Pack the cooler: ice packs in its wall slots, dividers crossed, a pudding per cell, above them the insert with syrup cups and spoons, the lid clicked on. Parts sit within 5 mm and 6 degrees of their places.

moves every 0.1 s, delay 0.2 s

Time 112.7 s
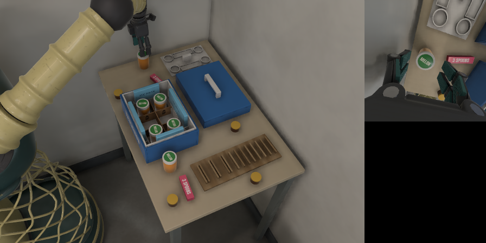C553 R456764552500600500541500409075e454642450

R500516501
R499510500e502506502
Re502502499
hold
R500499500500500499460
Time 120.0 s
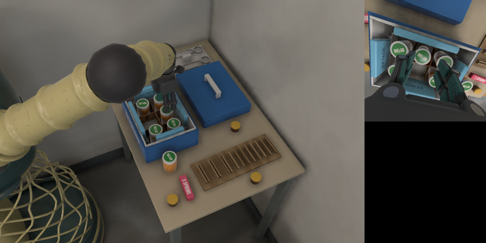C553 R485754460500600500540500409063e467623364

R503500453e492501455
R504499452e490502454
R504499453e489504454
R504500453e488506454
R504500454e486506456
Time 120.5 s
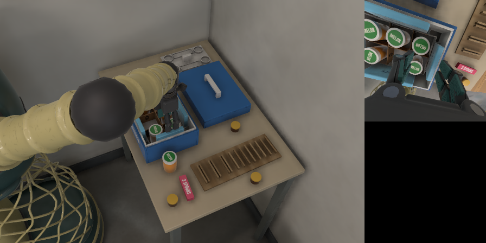C553 R487753435500600501541501409062e462624339

R504503461e488507464
R503506470e492507474
R502510482e498506487
R501512492499500499500
R500509498
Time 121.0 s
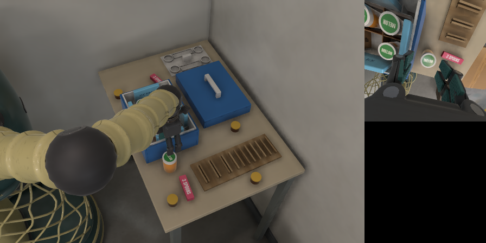C553 R489755415500600501541501409062e457629321

hold
hold
hold
hold
R499502500502500502500
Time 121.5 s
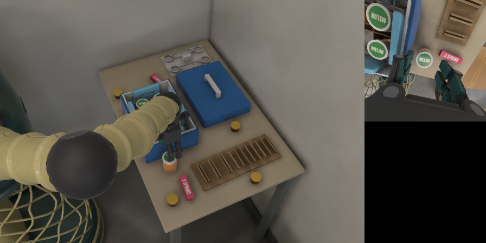C553 R489758413500600500541500409062e458629322

R498505499505499503500
R498510499505499502500
R499515499503500501500
R500519501e508510502
R499520501e510509506
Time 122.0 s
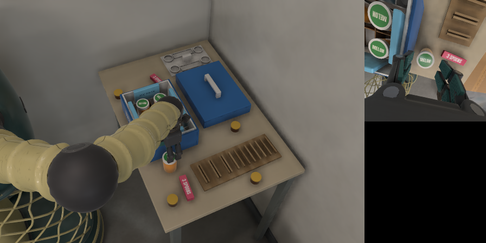C553 R489762413497600506541507409062e459634317

R499519500e509507507
R500516500
R500508500
R499502500
hold
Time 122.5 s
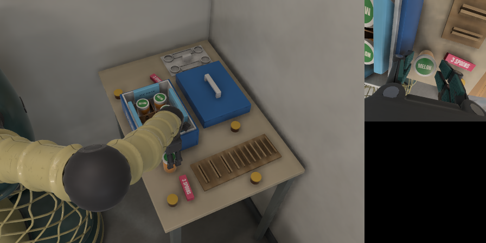C553 R489772413497600506541507409063e463637320

R500499500500500500460
R500499501500500500460
R499500501500500500460
R499500500500500500460
R500500500500500500490
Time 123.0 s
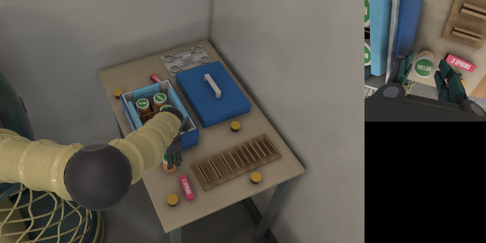C553 R489772413497600506541507409051e463637321

R500500500500500500490
R500500500500500500490
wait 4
R500491500
R500481500
R499468501e487491488
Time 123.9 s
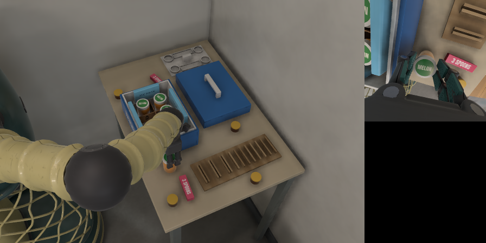C553 R489771413497600506541507409051e462637320

R499457501e482489483
R499452501e480487484
R499451503e481487487
R496454510499500500500e486484497
R492461518e491481509
